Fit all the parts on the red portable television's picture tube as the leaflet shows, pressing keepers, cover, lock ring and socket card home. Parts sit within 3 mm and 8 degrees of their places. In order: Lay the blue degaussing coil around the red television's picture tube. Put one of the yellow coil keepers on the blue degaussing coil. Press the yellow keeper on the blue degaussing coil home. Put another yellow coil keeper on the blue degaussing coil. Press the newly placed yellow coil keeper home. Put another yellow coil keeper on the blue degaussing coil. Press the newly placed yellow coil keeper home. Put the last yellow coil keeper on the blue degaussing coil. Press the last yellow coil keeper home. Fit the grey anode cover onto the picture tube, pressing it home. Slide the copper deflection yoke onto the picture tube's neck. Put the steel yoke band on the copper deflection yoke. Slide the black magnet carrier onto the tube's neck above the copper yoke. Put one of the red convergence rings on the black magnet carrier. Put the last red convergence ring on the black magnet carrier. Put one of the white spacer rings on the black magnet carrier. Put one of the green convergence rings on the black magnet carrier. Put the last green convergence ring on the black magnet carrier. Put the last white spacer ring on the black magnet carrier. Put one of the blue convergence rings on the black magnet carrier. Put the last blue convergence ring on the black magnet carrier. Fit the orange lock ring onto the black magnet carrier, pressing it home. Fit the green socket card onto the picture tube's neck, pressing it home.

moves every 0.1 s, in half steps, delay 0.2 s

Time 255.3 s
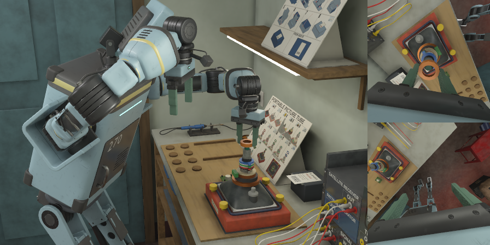C519 R494598563499600500466500406110e444577516 L553658640500600501416499555048e530619712

L502518500504496501500
L500524500
L500524502
L500516502
hold
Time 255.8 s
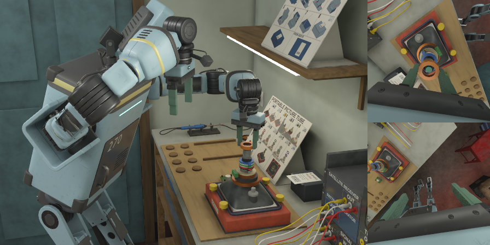C519 R495598563499600501466500406110e444577516 L553661640499600502416498554048e530620711

hold
hold
hold
L502504498498500500500
hold
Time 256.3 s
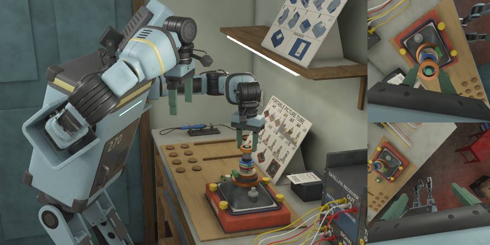C519 R494598563499600501466500406110e444577516 L553664641499600503416498554048e530621712

L500504500
L500506500
L500508502
L500508502
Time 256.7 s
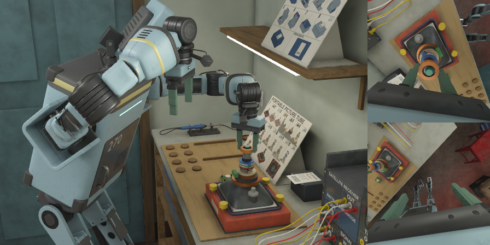C519 R494598563499600501466500406110e444577516 L553664640500600502416499554048e530621712

L500508500
hold
hold
L500500500
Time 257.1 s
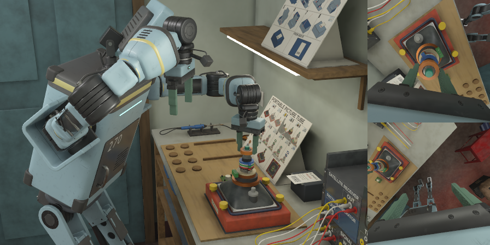C519 R494598563499600500466500406110e444577516 L553666641499600502416499553048e530622712

hold
L500502500
L498506500
L498512500
L500516500
L500516502
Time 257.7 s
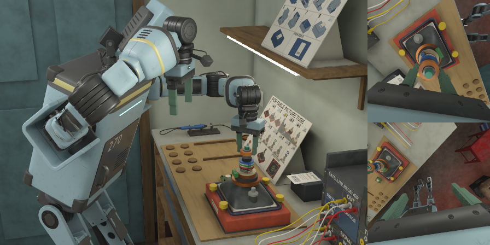C519 R494598563499600501466500406110e444577516 L553668641499600502416499554048e530623712

L500512502
L500508500
L500506500
L500508500
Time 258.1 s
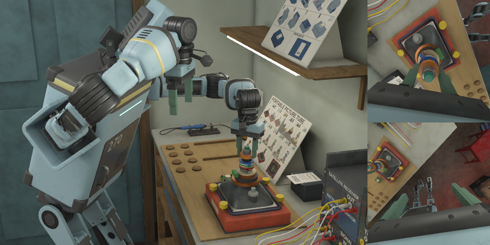C519 R495598563499600500466500406110e444577516 L553670641500600502416499553048e530624713

L500508500
L500508500
hold
hold
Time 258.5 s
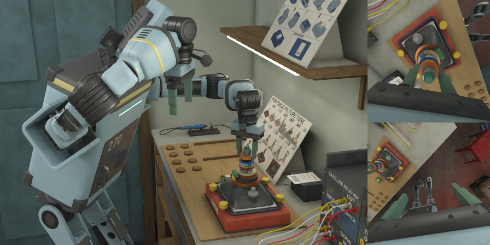C519 R494598563499600500466500406110e444577516 L553671641500600501415499553048e530625713

L500506500
L502504500
hold
L502502498
L498498498
hold
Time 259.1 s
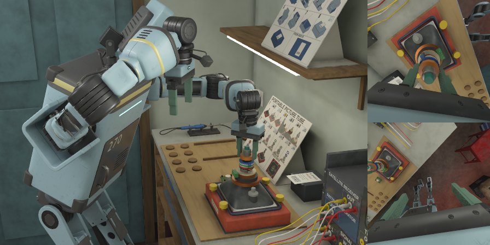C519 R495598563499600501466500406110e444577516 L553672641499600502416499553048e530625712

L498500500
L498500502
hold
L500500502
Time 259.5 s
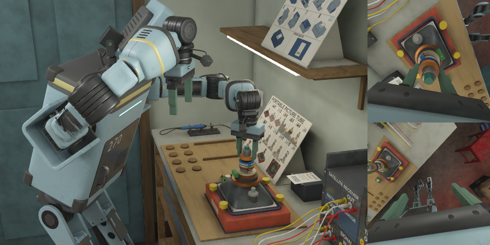C519 R494598563499600501466500406110e444577516 L553671641500600502416499553048e530625712

L502500502
hold
L502500500
hold
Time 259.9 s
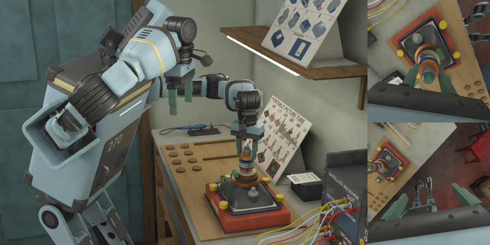C519 R494598563499600501466500406110e444577516 L553671641500600502416499554048e530625713

L500502498
L498504498
L498504500
L500502500
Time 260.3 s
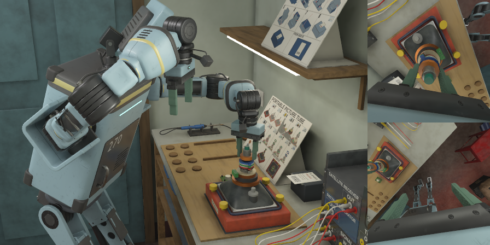C519 R494598563499600500466500406110e444577516 L553672641499600502416499553048e530625713

hold
hold
L500510500
L500518500
L500520500
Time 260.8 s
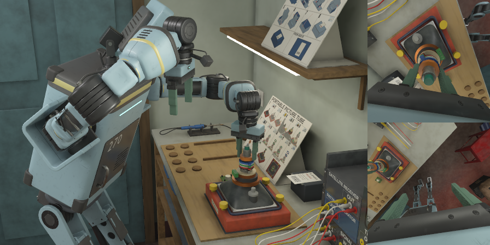C519 R494598563499600500466500406110e444577516 L553672641500600502416499553048e530626713

L500526502
L500534502
L500538502
hold
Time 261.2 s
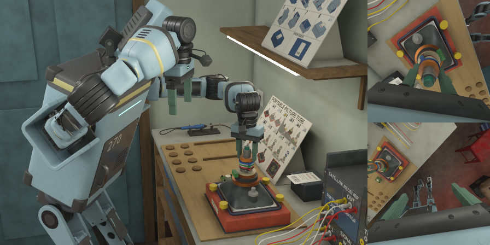C519 R494598563500600500466500406110e444577516 L553673641500600501415500553048e530626713

hold
hold
hold
L500522502
L500506500
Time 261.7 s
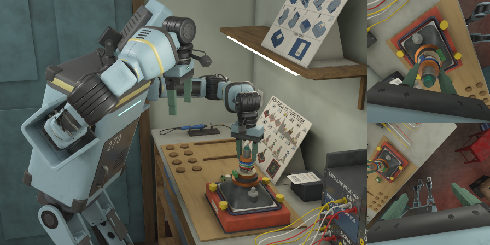C519 R494598563499600501466500406110e444577516 L553673641500600501415500553048e530626713

L500498500
L500492500
L500490500
hold
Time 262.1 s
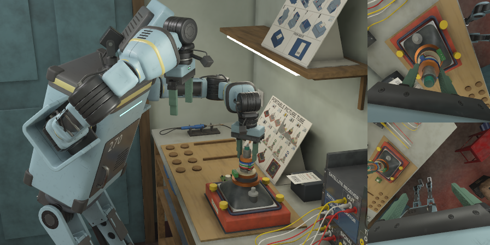C519 R495598563499600501466500406110e444577516 L553673641499600502416498554048e530626713

hold
L500500500
hold
hold
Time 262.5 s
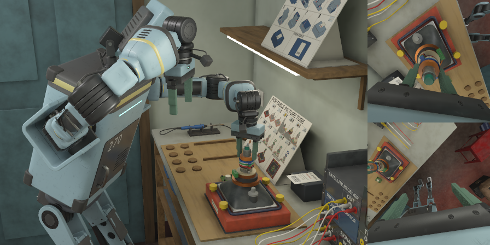C519 R494598563499600500466500406110e444577516 L553672641500600502416499553048e530625712

L500504500
L500506500
L500508500
hold
hold
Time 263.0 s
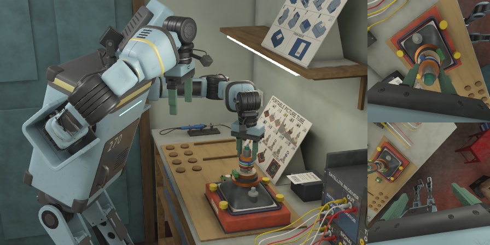C519 R494598563499600500466500406110e444577516 L553672641500600502416499553048e530626712

hold
L500502500500500500513
hold
hold
